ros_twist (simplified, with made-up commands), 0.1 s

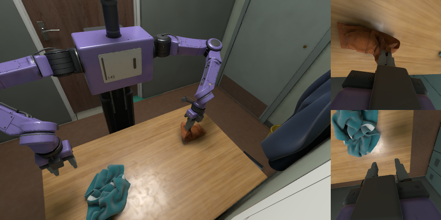R 420 -342 993, 0 0 -100, 0 -100 0, 50. L 423 236 908, 3 -25 -97, 11 -96 25, 4. Base. Camera 811 -200 1597, -58 40 -71, 50 86 8

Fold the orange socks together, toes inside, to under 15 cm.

right_twist: {linear: {x: 0.000, y: 0.000, z: 0.000}, angular: {x: 0.00, y: 0.00, z: 0.00}}
right_gripper: {position: 0.050}
left_twist: {linear: {x: -0.015, y: 0.148, z: 0.037}, angular: {x: -0.35, y: -0.04, z: 0.00}}
left_gripper: {position: 0.000}
cmd_vel: {linear: {x: 0.000, y: 0.000}, angular: {z: 0.00}}
